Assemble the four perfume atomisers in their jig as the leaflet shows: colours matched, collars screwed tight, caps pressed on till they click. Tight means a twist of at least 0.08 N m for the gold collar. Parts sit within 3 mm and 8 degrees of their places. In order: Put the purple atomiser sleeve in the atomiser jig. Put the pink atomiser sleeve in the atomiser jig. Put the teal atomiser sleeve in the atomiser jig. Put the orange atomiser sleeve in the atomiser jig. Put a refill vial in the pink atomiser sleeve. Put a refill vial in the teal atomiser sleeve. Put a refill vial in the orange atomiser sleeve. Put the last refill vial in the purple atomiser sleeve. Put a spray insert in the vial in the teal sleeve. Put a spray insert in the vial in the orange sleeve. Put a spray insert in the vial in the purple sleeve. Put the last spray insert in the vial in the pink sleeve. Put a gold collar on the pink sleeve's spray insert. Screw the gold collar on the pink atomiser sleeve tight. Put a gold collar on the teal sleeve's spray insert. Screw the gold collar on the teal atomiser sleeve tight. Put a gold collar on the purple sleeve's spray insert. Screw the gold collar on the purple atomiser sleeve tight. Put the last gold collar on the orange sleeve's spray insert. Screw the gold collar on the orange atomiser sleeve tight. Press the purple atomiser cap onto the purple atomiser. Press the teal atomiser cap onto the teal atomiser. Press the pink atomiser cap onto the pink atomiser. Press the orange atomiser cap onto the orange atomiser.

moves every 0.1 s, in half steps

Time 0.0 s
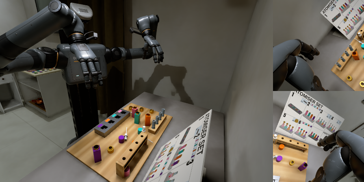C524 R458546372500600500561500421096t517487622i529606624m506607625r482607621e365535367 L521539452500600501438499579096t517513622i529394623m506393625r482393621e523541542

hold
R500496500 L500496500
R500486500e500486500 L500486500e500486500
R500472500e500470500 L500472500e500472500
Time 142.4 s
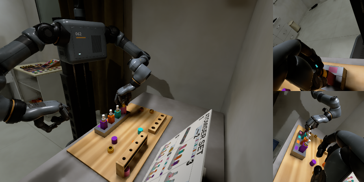C524 R434581347521594525564467570009t518528607i525564609m506544575r487540567e351543379 L483601424498600501600502509020t517472624i525435625m506436624r486458556e514547509

L500502500501606502500e495466395
L499502498503606501500
L499502498502606499500e489448404
L497502499502606499500e495418407
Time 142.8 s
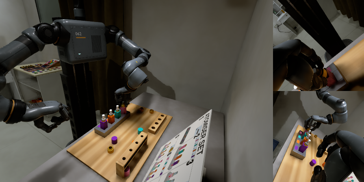C524 R434581347521594525564467570009t518528607i525564609m506544575r487540567e351543379 L484601424498600502577503436020t518472624i525435625m506436624r486458556e512539489

L497502499502606499500t500490497e492402409
L499502498502606499500e481414424
L500502500502598499500t499493498i500504499m500503499e477424437
L500500500503560501500t500498500i500502500m500501500
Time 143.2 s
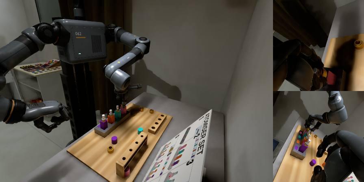C524 R434581347521594525564467570009t518528607i525564609m506544575r487540567e351543379 L484601424500600504510503401020t517472623i525435625m506436624r486458556e509520472

L500500500500522500500t500501500i500499500m500499500
Lt500501500i500499500m500499500
L501502502500500500500t500502500i500498500m500498500
Lt500502500i500498500m500497500
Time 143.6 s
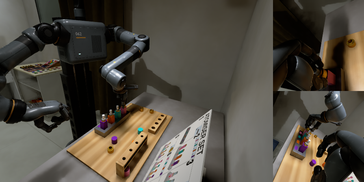C524 R434581347521594525564467570009t518528607i525564609m506544575r487540567e351543379 L484601424500600504500504400024t518474624i525434625m506434624r486458556e509518471

Lt500505500i501494500m500494500r500501502
Lr500501505
Lr500500506
Lt499501500r500501506
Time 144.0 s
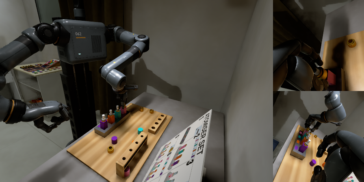C524 R434581347521594525564467570009t518528607i525564609m506544575r487540567e351543379 L484601424500600504500504400034t517478624i526428625m506428624r487459561e509518471

L500498500500492500500r500501505
L500494500497456499500r500501504e512498514
L498490501495418498500
L499490503496400500500e535502547
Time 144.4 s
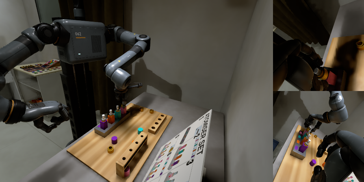C524 R434582347521594525564467570009t518528607i525564609m506544575r487540567e351543379 L484600424501600502532502405034t517479624i526428625m506428624r487460566e511518474

L501492502498396501500e537502560
L501494502498396501500e538502566
L501498502499396503500
L499500503499396503500e536496578
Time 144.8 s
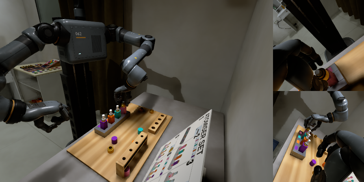C524 R434581347521594525564467570009t518528607i525564609m506544575r487540567e351543379 L484599424500600501590500456034t517479624i526428625m506428624r487460566e520519488

L498498501498398501500
L498498501498396501500
L499500503498398501500e522474582
L501500502498408501500
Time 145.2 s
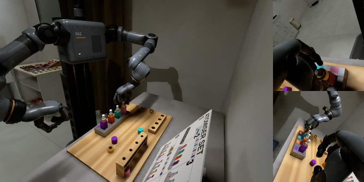C524 R434581347521594525564467570009t518528607i525564609m506544575r487540567e351543379 L483599424500600502597499522034t517479624i526428625m506428624r487460566e526515506

L500500500498422501500
L498500501498430501500
L496500500498434501500
L494498501498436501500e498532551
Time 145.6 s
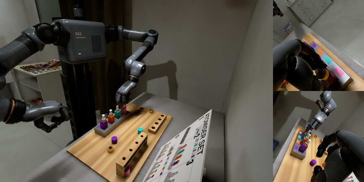C524 R434581347521594525564467570009t518528607i525564609m506544575r487540567e351543379 L484599424500600502568498573034t517479624i526428625m506428624r487460566e527510515

L495500503498434501500
L496500502499422498500
L498500501499410498500
L499500498497402499500
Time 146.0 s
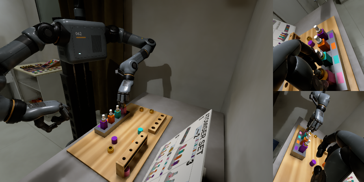C524 R434581347521594525564467570009t518528607i525564609m506544575r487540567e351543379 L483599424499600503511497599034t517479624i526428625m506428624r487460566e523528526

L500500496496396497500e461598496
L500498496498396496500
L499498498499396498500
L499502498499394498500e446580434
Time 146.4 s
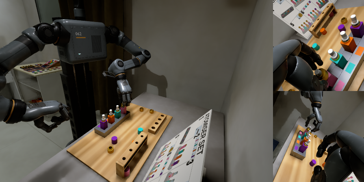C524 R434581347521594525564467570009t518528607i525564609m506544575r487540567e351543379 L483599424498600501437498578034t517479624i526428625m506428624r487460566e514548521

L499504498501398497500
L497504499501420497500
L498504501501448497500
L498502501502464499500
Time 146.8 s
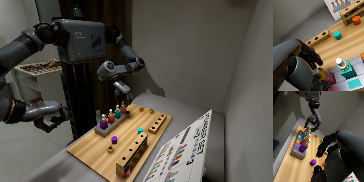C524 R434582347521594525564467570009t518528607i525564609m506544575r487540567e351543379 L483600423499600500404499529034t517479624i526428625m506428624r487460566e503560509

L498502501502468499500e476514472
L496502497500468500500e521468455
L498502496500468500500e561420437
L504502498500476500500t500495500i499507499m500505500e549428448
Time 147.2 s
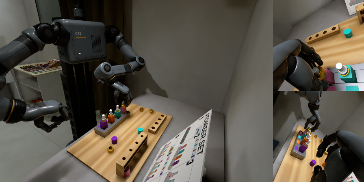C524 R434581347521594525564467570009t518528607i525564609m506544575r487540567e351543379 L482600423499600500400499505034t517479624i526428625m506428624r487460566e506554500

L503500501502488499500
Lt500495500i499506500
Lt500495500i500504500m500505500
Lt500496500i500504500m500505500
